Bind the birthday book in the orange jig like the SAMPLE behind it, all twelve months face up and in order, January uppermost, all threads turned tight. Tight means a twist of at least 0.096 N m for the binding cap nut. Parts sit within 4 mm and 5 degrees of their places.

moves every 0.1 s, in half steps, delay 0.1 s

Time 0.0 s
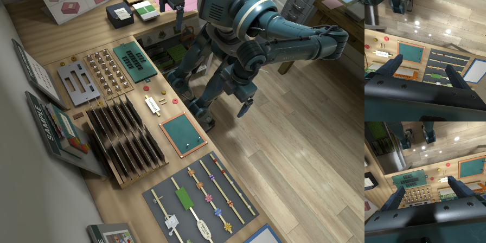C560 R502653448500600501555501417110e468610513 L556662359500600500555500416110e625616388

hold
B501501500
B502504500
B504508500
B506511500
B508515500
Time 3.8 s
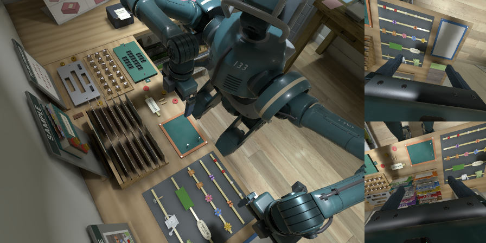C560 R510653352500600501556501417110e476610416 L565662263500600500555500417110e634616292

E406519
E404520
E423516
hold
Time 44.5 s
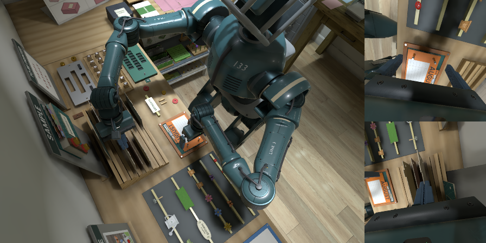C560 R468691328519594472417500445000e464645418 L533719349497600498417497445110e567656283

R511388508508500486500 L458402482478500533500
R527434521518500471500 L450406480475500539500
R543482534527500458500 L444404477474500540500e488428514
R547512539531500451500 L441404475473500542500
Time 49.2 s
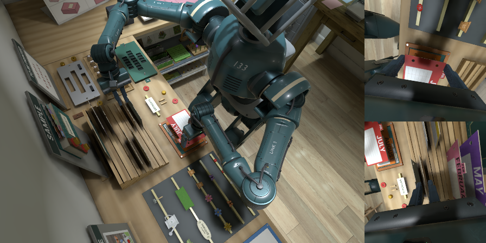C560 R460699378523594475417506445016e459652466 L534720350500600499416500445100e567655283

R507530504499502502500 L499518502
R509538505497502505500 L500526500
R506536506496500507500 L500530500
R504528505497500505500 L500534500
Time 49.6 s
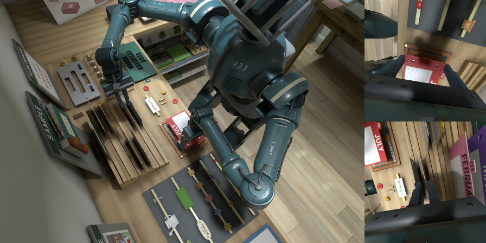C560 R462705379521594473417503445016e460654467 L534724350500600500416500445100e567657283

R504520502498500504484 L500534500500500500510
R502510501 L498522499
hold
hold
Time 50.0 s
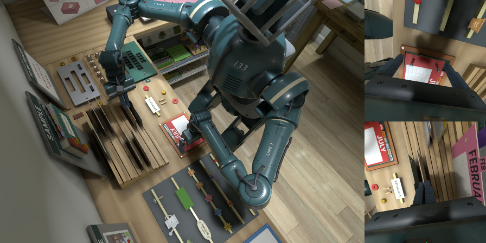C560 R462709380519594472417500445001e461656469 L533730350500600500416500445110e567661284

R500498500 L502496501
R500490500 L502482501e498484499
R500472500 L498460499e496468498
R500436500 L494432499498500504500
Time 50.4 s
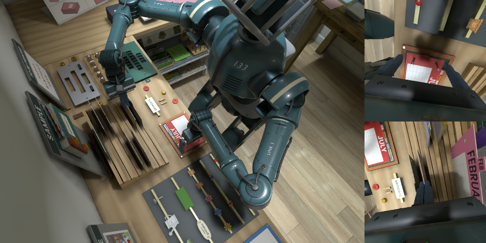C560 R462707380519594472417500445000e461655469 L534727350500600500416500445110e567659284

R499402497501500498500 L487408495493500510500
R505380491503500495500 L473400488486500522500
R512382482507500488500 L459402480479500534500
R534422454517500473500e486462413 L449404477475500539500
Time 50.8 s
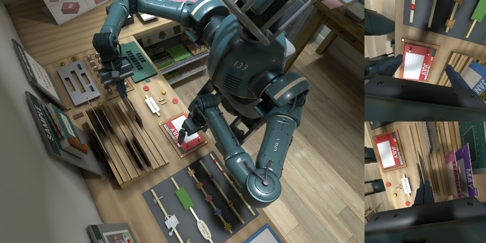C560 R463686378521594473416503445000e460648467 L529707348488599493417486446110e566648283

R556466426528500456500e487478373 L444404477473500542500
R563496413532500449500 L443406476473500542500
R564502412532500449500 L440408477474500540500
R563504413531500451500 L438432471477500535500e497462510
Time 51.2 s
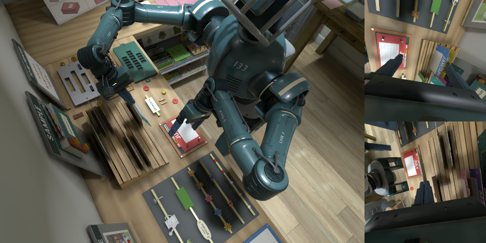C560 R474678363551586492424541450000e458644443 L517686343458587473427450452110e564634286

R562502415530500453500 L440462463481500531500e505480503
R550502429525500461500 L450494466488500518500
R534500450517502473500 L465516477
R515500476507502488500 L482516491
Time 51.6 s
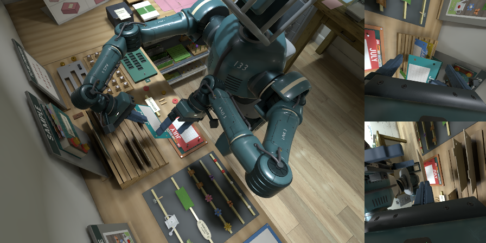C560 R486678346575566509442572462000e466648415 L505680336444574463438433459110e564629287

hold
hold
R500500500
hold
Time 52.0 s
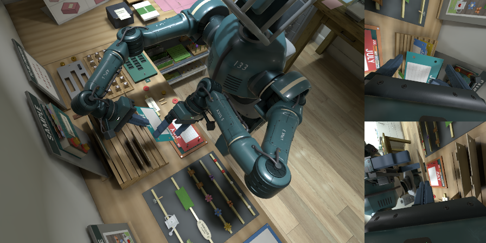C560 R487678345577563510444574463000e468649410 L504681335444574463438433459110e564631287

hold
hold
L494510494
L488520489
L488520489
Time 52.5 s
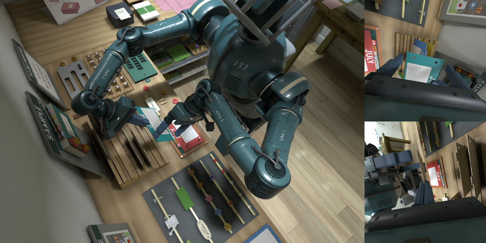C560 R487678345577563509444574463000e468649410 L503683334444574463438433459110e564632286

L492512493500500500486
L496504498
hold
hold
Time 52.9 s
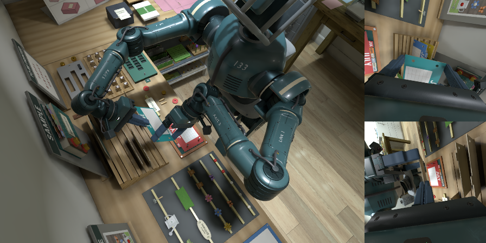C560 R487678345577563509444574463000e468649410 L502685333444574463438433459100e564634286

R500500500501500498516 L500500500
hold
R500500500500500500500
hold
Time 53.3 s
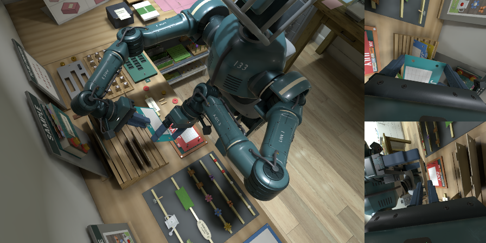C560 R487678345577563510444574463016e468649410 L502685333444574463438433459100e564634286

R496498500 L502502501
R477490501498500504500 L513516509501500498500
R453484507495500509500 L531534519503500495500
R418498522484500525500 L551558527513500480500
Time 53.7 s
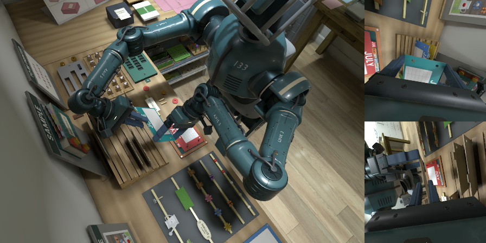C560 R483677345576564509443573463016e468648410 L504688334445575464437434459100e564634286

R390518541473500542500 L568576534524500463500
R376526549469500549500 L573582537529500454500
R373526550468500551500 L577580539530500453500e509540491
R374524548468500551500 L575578538530500453500e509542491
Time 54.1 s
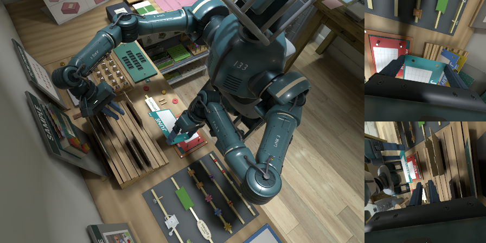C560 R460681353553585494425544451016e463644421 L518704342468592479423462449100e564642285

R381524545470500547500 L571574536529500454500e514548491
R411528534478500536500 L557558529523500465500e512538495
R446530521488500523500 L540538519515500476500
R477518508494500511500 L520518509508500489500
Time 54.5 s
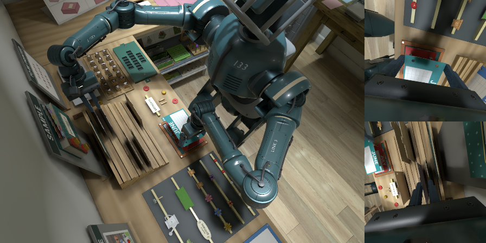C560 R438686362526594476417509445016e458644439 L532718349497600498416496445100e566651283

R494506503
hold
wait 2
R501500498
L500500500
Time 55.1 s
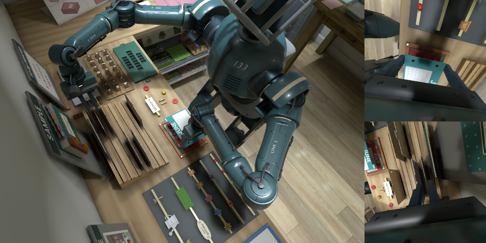C560 R436688362523594474417505445016e458645442 L534719350500600500416500445100e567653283

hold
hold
R500516500 L500510500501498498500
R500530500499500502500 L500520500
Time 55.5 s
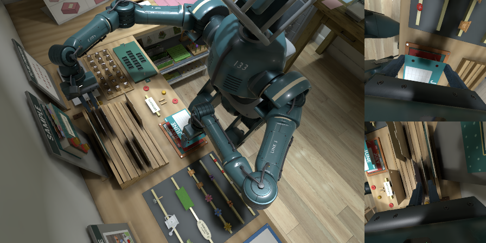C560 R436688362523594474416505445016e458645441 L534720350500600500416500445100e567653283

R502538501498500504500 L500526500
R505536503496500507500 L500528500
R504530505 L500532500
R503520504496500503484 L498532499500500500510
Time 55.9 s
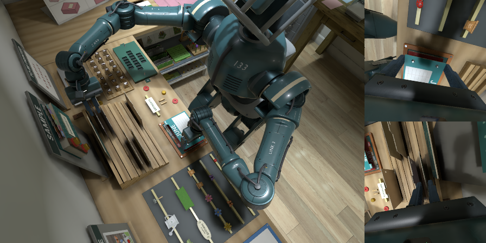C560 R437696363520594473416502445016e458648444 L534726350500600501417501444100e567656283

L500522500
R500502500
L500500500
R500500500 L500498500
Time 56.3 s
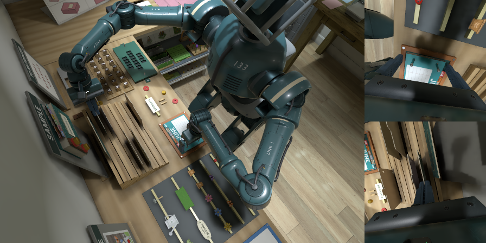C560 R437698363519594472416500445001e458650446 L534729350501600501417501444110e567659284

R500492500 L500486500
R500478500 L498468499499500502500
R501446498499500502500 L496442498
R503418499498500504500 L495424497495500504500
